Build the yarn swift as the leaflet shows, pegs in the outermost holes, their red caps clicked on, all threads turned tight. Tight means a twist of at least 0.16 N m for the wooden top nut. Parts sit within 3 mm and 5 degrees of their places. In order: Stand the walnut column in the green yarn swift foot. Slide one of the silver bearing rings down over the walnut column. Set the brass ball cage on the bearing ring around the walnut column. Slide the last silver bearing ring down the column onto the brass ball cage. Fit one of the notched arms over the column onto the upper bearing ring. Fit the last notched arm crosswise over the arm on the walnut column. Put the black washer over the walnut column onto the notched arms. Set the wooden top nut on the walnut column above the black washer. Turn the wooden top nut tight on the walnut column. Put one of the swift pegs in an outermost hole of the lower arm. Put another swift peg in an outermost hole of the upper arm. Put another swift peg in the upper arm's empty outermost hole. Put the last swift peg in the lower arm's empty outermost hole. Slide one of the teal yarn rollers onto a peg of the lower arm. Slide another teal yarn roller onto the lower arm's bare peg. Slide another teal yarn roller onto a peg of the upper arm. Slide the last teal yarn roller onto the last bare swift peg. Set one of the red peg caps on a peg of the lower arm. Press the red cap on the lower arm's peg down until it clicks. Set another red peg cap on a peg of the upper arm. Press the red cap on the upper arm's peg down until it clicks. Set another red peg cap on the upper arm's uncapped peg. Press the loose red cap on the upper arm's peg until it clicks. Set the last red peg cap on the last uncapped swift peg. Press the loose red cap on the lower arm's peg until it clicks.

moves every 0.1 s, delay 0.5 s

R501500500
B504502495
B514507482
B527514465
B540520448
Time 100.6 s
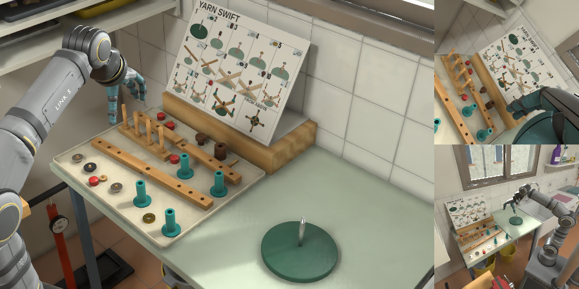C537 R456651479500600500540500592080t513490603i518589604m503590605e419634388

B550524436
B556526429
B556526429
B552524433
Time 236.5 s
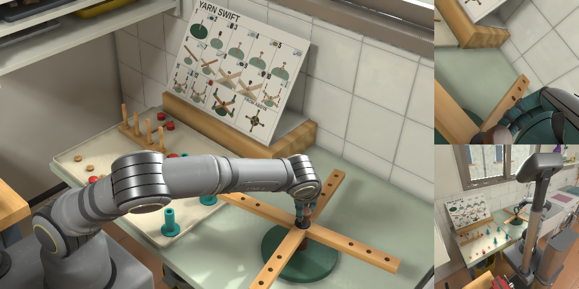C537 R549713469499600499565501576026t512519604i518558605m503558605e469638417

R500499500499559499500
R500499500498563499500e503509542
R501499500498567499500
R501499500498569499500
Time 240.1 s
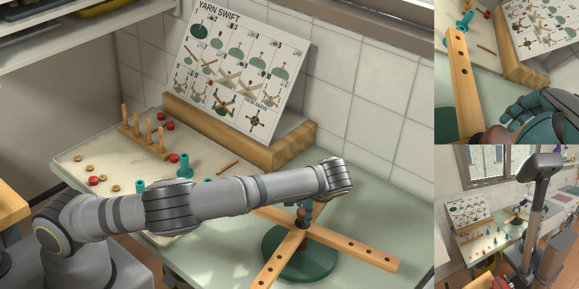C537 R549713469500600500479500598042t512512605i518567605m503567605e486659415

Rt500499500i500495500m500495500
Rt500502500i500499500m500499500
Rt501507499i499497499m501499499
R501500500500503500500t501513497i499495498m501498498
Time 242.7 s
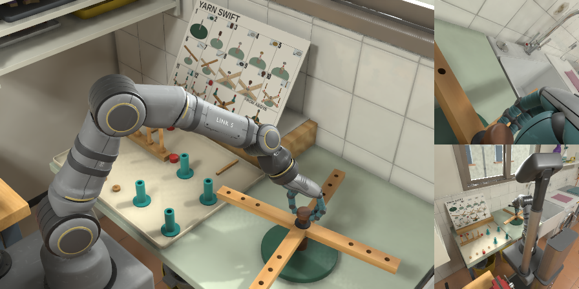C537 R549713468499600502590502456026t514520604i519559605m503559605e460632453

Rt501500500i500501500m499500500
R499500501500500500500t501499500i500501500m499501500
R499500501500482500500t501498500i500502500m499502500
R500500500500462500500t500497500i500502500m500502500
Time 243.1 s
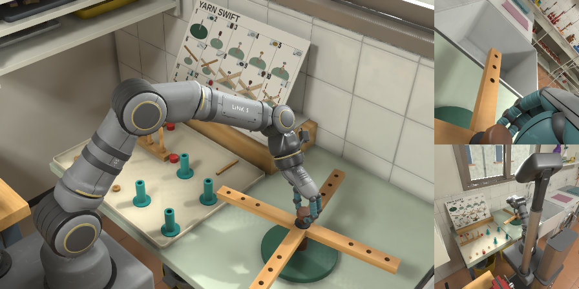C537 R549713468500600501540501408026t514519604i519558605m504558605e469642463

R500500500500447500500t500495500i500505500m500506500
R500500500500437500500t499495500i499507500m501507500
R500499500500433500500t499496500i499505500
R499500500500431500500i499502500
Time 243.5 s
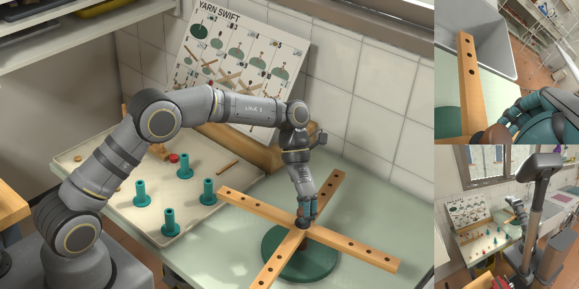C537 R549713468500600500521500402029t514518605i519561606m503559605e471645464

R499500500500431500500
R499500501501434500500
R500499500501439500500
R501498500501443499500e509498447
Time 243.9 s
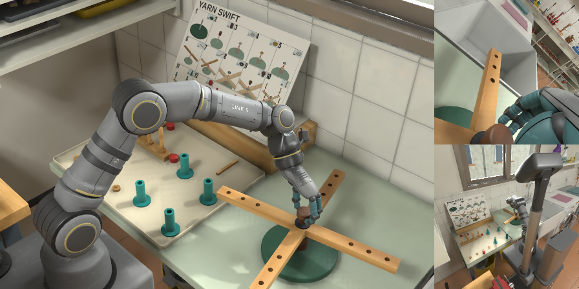C537 R549713468500600500567500426040t514513605i518566606m503565605e462634457

R502498499501444499500
R502498499501444499500
R503496500502441499500
R503494501503437499500
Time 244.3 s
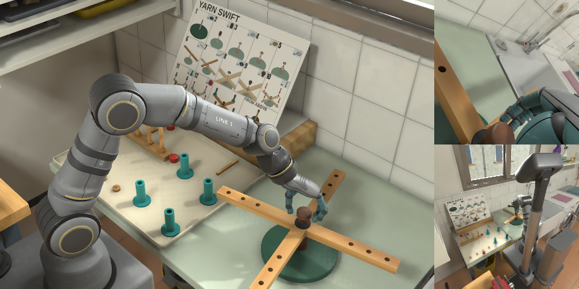C537 R548714469498600500599502489043t513512605i518567606m503567605e458629445

R503494500503433499500
R503494499503431500500
R502496499503431500500
R502499498502432501500
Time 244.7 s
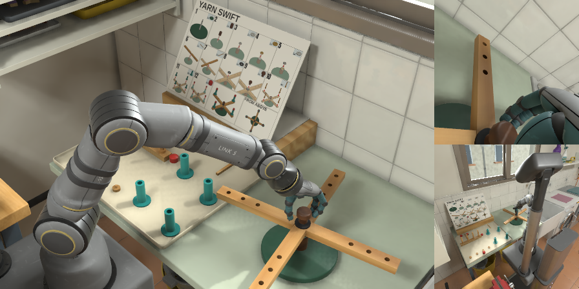C537 R548715468498600498588503547043t513512605i518567606m503567605e464631427

R501501499501439501500
R500502499501449501500t500503500i500497500m500497500
R499501499500465501500t500506500i500495500m500495500
R499500500500479500500i500495500m500495500
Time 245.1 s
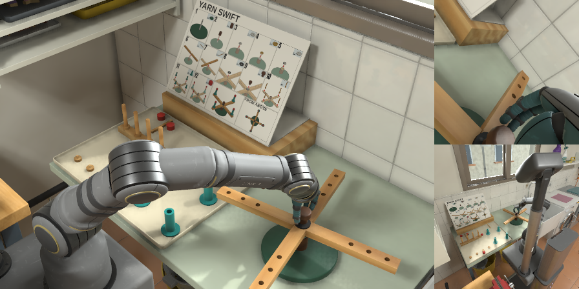C537 R549713469500600498537502593043t513512605i518567606m503567605e476646412

R499500500500490500500t500505500i500494500m500495500
Rt500504500i500494500m500495500
Rt500501500i500494500m500495500
Rt500499500i500498500m500495500
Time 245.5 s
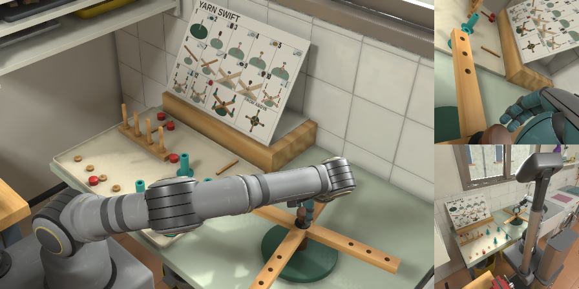C537 R549713469500600500475500597040t513513605i518566606m503566605e487660417

Rt500502499i500497499m500499499
Rt500508498i500495498m500499499
R500500500500501500500t501513498i500492498m500498499
R500499500500510500500m500497499
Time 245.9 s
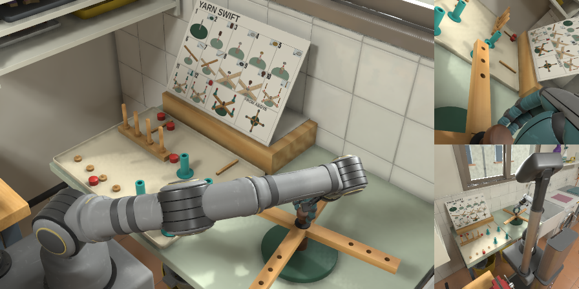C537 R549713468500600500463500593029t513518605i518560606m504560605e489662419

R500499500500522500500
R500499500500539500500t501511498i499492498
R500499501500553500500
R500499501500563500500i499491498m500497499e458451484
R500500500500567500500t501512497
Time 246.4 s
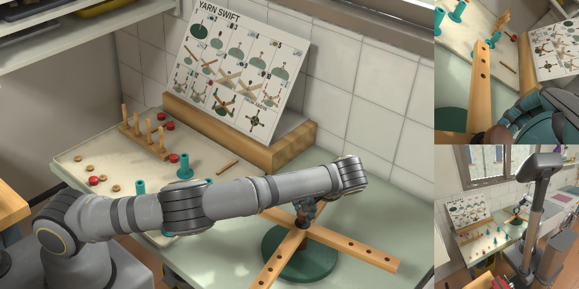C537 R549713468500600500464500593027t513519604i518558605m503558605e488661419

R500500500500569500500t502512497
R500501500500568500500
R500501500500565499500
R500501500500560499500
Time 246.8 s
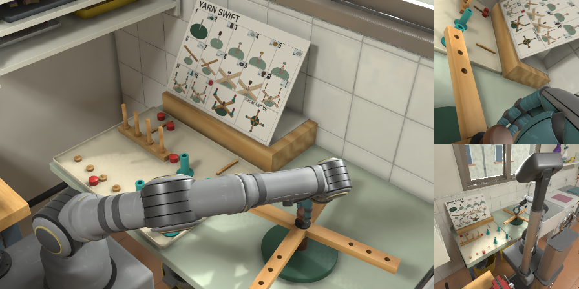C537 R549713469500600499511501599027t513519605i518558605m503558605e480650412

R499500500500557499500
R500500500501554499500
R500499500500554499500
R500499500500557499500
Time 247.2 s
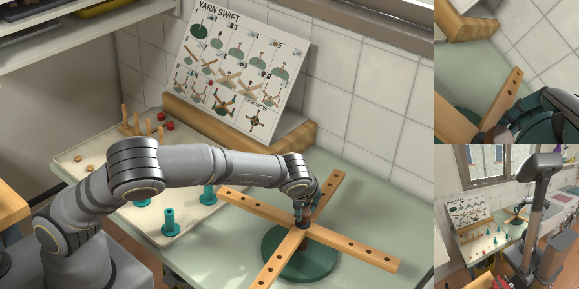C537 R549714469499600499573502568027t512519604i518558605m503558605e467635421

R500499500499562499500
R500499500498566499500
R500499500498569499500e516521540
R500499500497570499500t502510498i499489497m501495499
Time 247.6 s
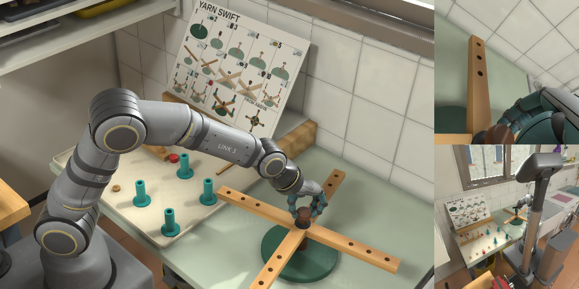C537 R549714469499600501599501516027t512520604i518559606m503559605e459629440

R500499500498570500500
R499500501498563500500
R499500501499553500500i499491498m500497499
R499500501499538500500t501505499i499496499m500499499
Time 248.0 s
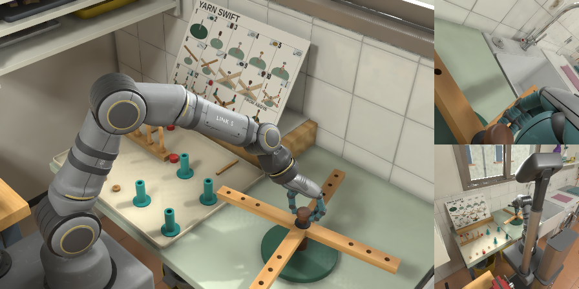C537 R549714468499600502587502451026t513520604i518560606m503559605e459631454

R499500501499523500500t500499500i500501500m500501500
R499500501500504500500i500501500m500501500
R499500500500486500500t500498500i500501500m500502500
R500499500500466500500t500498500i500502500m500502500
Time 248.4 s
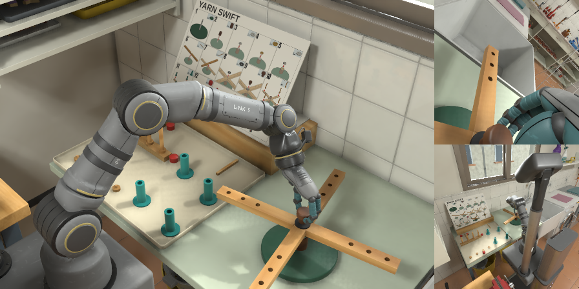C537 R549713468500600501536500407026t514519604i518559605m504558605e468642463

R500499500500450500500t500496500i500503500m500504500
R500499500500439500500t500494500i500507500m500507500
R499500500500433500500i500505500
R499500500500431500500t499497500
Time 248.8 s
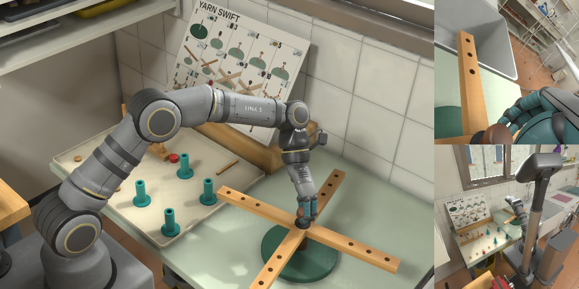C537 R549714468500600500522500402030t514518604i518561606m503560605e471645465

R499500501500431500500i499501500
R499500501500434500500
R500499501501439500500
R501499500501443499500
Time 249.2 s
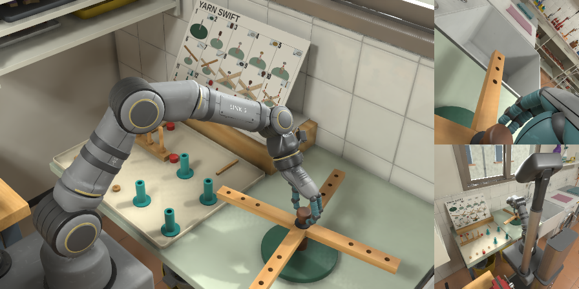C537 R549714468500600500571500430041t513513604i518566606m503566605e462635458

R502498499501446499500
R502498499501447499500e520510438
R503497500501444499500
R503496500502439499500
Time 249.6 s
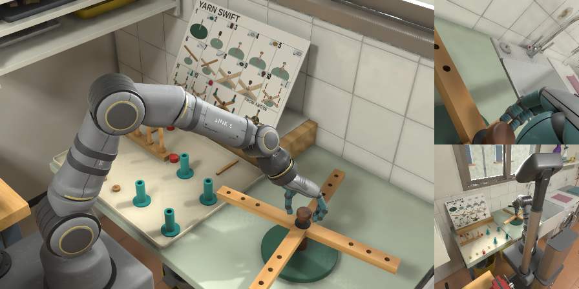C537 R548714469498600500600502493043t513512604i517567606m503567605e458629446

R503494500503435499500
R503494499504432500500
R502495499503431500500
R502498498502431501500
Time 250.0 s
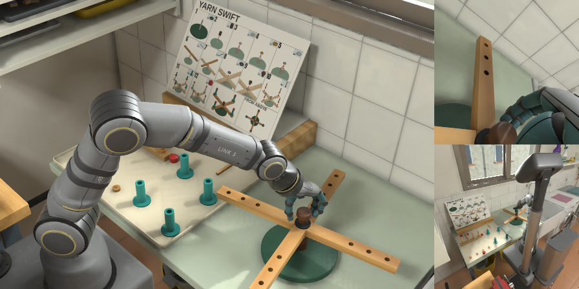C537 R548715469498600498588502548043t513511604i517567606m503567605e463631430

R501500498501436500500
R500501499501445501500
R499501499501459501500t500505500i500495500m500495500
R499501500500473501500
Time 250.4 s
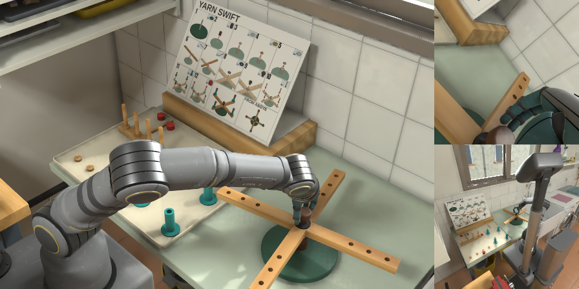C537 R549713469500600499536501593043t513511604i517567606m503567605e474644413

Rt500505500i500495500m500495500
Rt500504500i500494500m500495500
R500500500500498500500t500504500i500494500m500495500
R500499500t500504500i500494500m500495500
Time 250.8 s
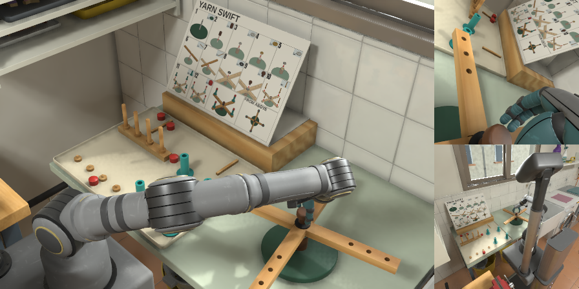C537 R549713469500600500475500597042t513512604i517567606m503567605e486659417

Rt500499500i500499500m500495500
Rt500502500i500496499m500499500
Rt500507498i500494498m500499499
R500500500500506500500t501512498i500491498m500498499
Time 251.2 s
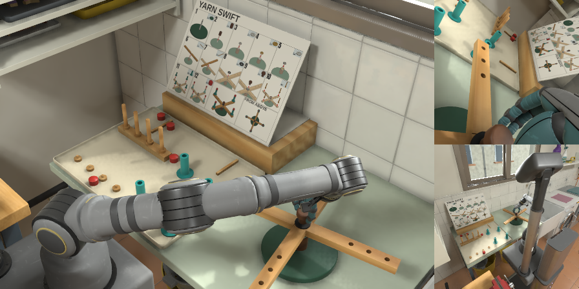C537 R549714468500600500463500593030t513517605i517560606m503560605e489661420

R500500500500517500500t501510498i500493498m500498499
R500499500500532500500
R500499500500548500500i500493498m500497499
R500499500500559500500
R500499500500566500500t501510498
R500500500500568500500i499492498
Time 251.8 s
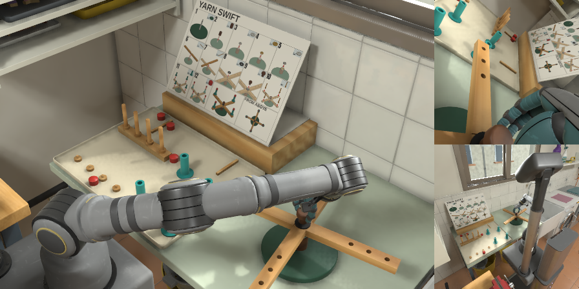C537 R549714469500600500465500594027t513518604i518558605m503558605e488660418

R500501500500569500500t502511497
R499501500500567500500t503513497i499491498m500497499
R499501500500562499500
R499501499500558499500t504512498
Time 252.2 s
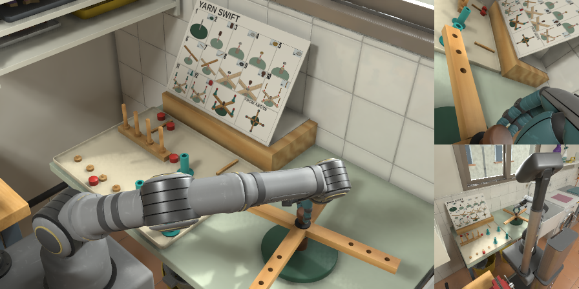C537 R549713469500600500512500599027t512518604i519558605m503558605e477647413

R500500500500554499500m501496499
R500500500500553499500
R500499500500553499500
R500499500499558499500e494505546
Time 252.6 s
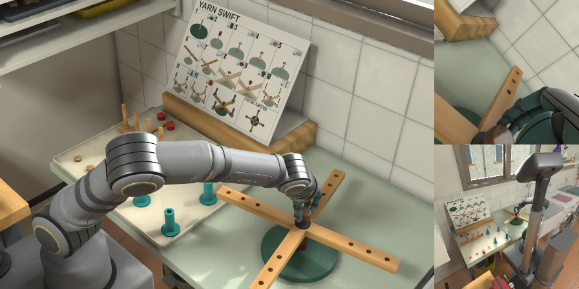C537 R549714469499600499575501567026t511519604i518558605m503558605e465633425

R500499500499563499500
R500500500498568499500
R500500500498569499500
R500500501497570500500
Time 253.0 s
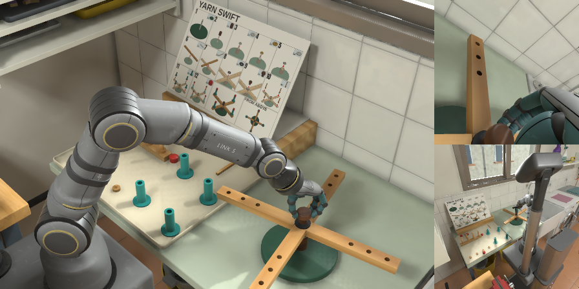C537 R549714468499600501599501515026t513520604i518559605m504559605e458628443

R500500501498567500500
R499500501498559500500
R499500501499546500500t500508498i499493498m500498499
R499500501499530500500t500502500i500499500m500499500
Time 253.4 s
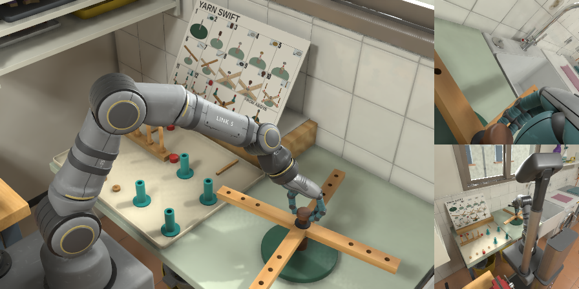C537 R549714468499600502587502451026t514520604i519559606m504559605e460632455

R499500501500514500500t500499500i500501500m500501500
R499500501500495500500t501498500i500501500m500502500
R500500501500476500500t501498500i500502500m500502500
R500500500500457500500t500497500i500502500m500503500
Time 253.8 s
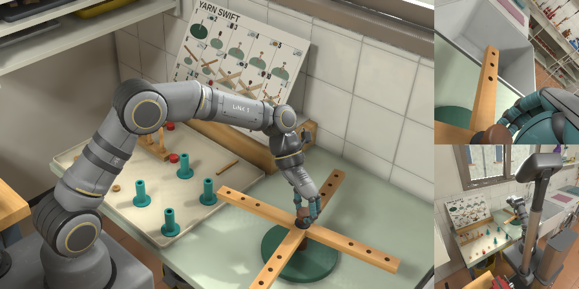C537 R549714468500600501536500407026t514519604i518558605m504558605e469643465

R500500500500444500500t500494500i500507500m500506500
R500499500500435500500t499495500m500506500
R499500501500432500500i499504500
R499500501500431500500
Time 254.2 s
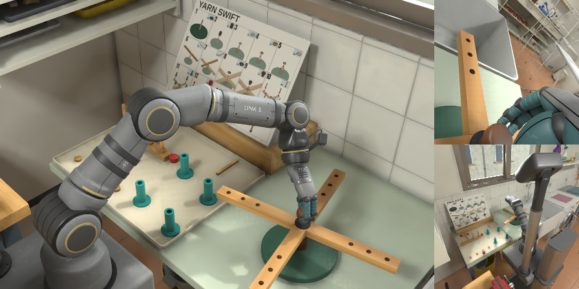C537 R549714468500600500522500402030t514518605i519561606m504560605e470644465

R499500500500432500500
R500499500500436500500
R501499500501441499500
R501499499501445499500
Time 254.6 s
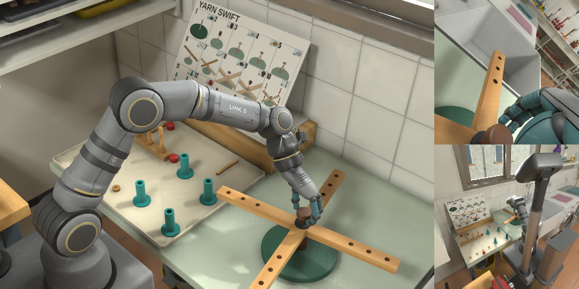C537 R549714468500600501571500430041t514513605i519567606m504566605e461634458

R502498499501447499500
R502498499501446499500e522514435
R503496500502442499500
R503495501503437499500
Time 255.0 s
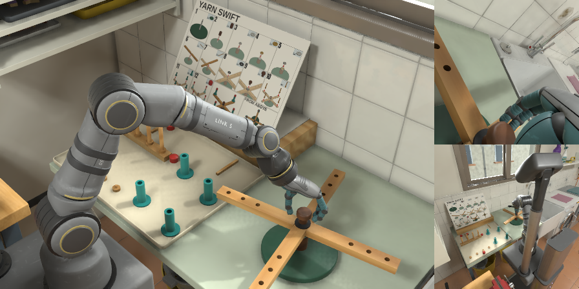C537 R548714469498600500600502493042t513512605i518567606m504567605e458629445

R503493500503434500500
R503494499503432500500
R502496499503431500500
R501499498502432501500
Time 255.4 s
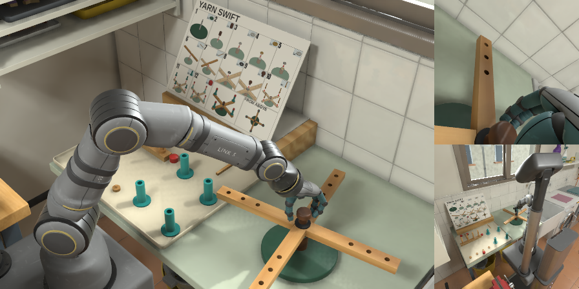C537 R548715468499600498587502549042t513512605i518567606m504567605e464631428

R500501499501440501500
R500501499501451501500t499504500i500497500m500497500
R499501499500466501500t499506500i500494500m500495500
R499500500500480500500
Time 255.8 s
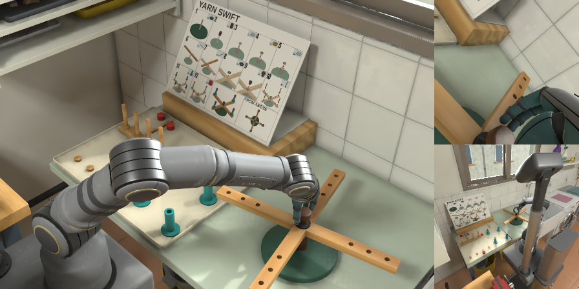C537 R549714469500600498536502593042t513512605i518567606m504567605e476645413

R499500500500490500500t500505500i500493500m500495500
Rt500504500i500493500m500495500
R500500500t500499500i500493500m500495500
Rt500499500i500498499m500495500
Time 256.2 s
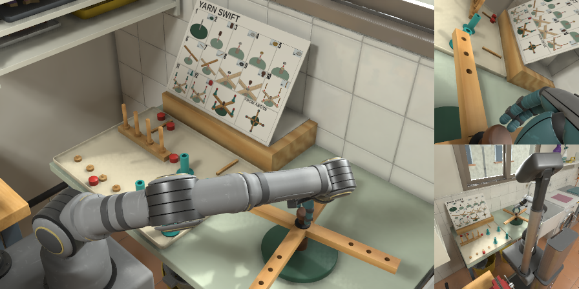C537 R549713469500600500475500597040t513513605i518566606m504566605e487659418

Rt500503500i500496499m499500500
Rt501509498i500494498m500500499
R501500500500502500500t501514497i499491498m500498499
R500500500500511500500
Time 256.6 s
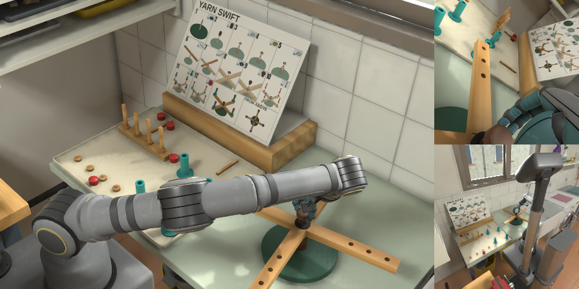C537 R549714468500600500462500593029t513518605i518559606m504560605e488661420

R500500500500524500500t501511498i499490498m500496499
R500499501500541500500
R501499501500554500500t501511498
R500500500500563500500t501513497i500490497
R500500500500567500500
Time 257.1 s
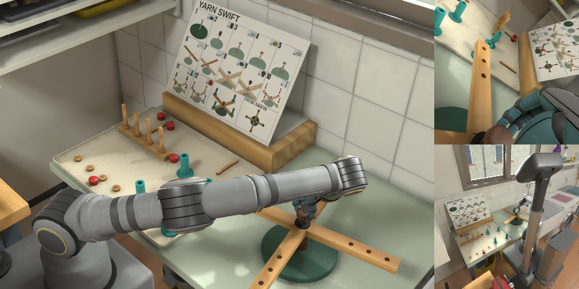C537 R549714468500600500464500593027t513519604i518558606m503559605e488661419

R500501500500569500500
R500501500500569500500i499491498
R500501499500565500500
R500501499500560499500
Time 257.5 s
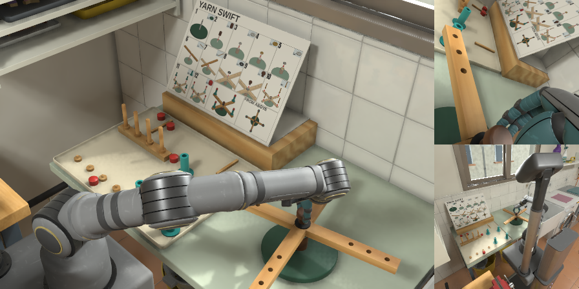C537 R549714469500600500512500599027t512518605i518557606m503558605e479649413

R500501499500556499500
R500500499500553499500t504511498
R500500499500552499500
R500500499500556499500e490502549
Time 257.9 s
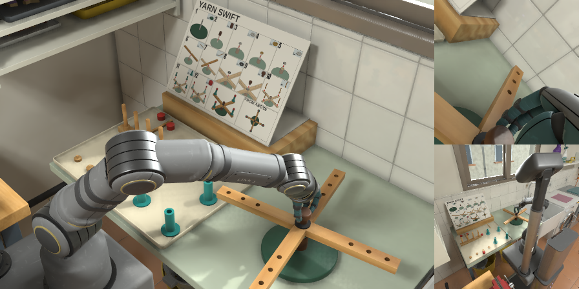C537 R549714469499600499575501567026t511519604i519558606m503559605e466634423

R500500500499561499500
R500500500498566499500
R500499500497569499500
R500499500497570500500t501510498i498488497m501495499
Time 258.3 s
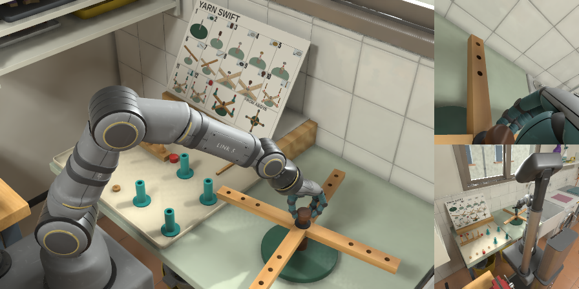C537 R549714469499600501599501515026t512520604i519559606m503559605e459628441

R500500500498569500500
R499500500498563500500
R498500501499553500500t500511498m500497499
R498500501499538500500t500505499i500496499m500499499
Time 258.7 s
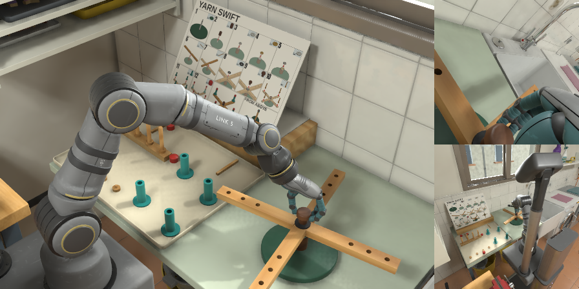C537 R549714469500600502587501451026t514520604i519559606m503559605e459632455

R499500501500523500500t501500500i501500500m500501500
R499500501500504500500t500499500i500501500m500501500
R499500501500486500500t500498500i500502500m500502500
R500500501500466500500t500498500i500502500m500502500
